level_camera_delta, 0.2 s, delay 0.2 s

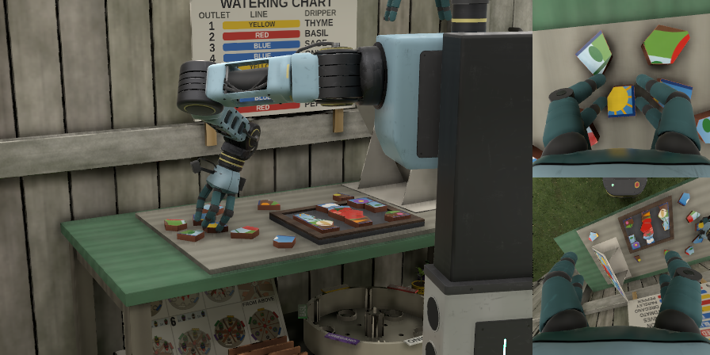R 346 41 1771, 0 100 0, -99 0 -14, 112, tips 19 -66 131, 19 66 131, -19 66 131, -19 -66 131. L -140 508 1706, -36 92 -15, -37 0 93, 39, tips 19 27 131, 19 -28 131, -19 -28 131, -19 28 131. Base. Camera 545, 0 23 97, 100 1 0

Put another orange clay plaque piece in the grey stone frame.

R500500500 L500499501500500500478t500491498i500516496m500516496r500483496 B500500500
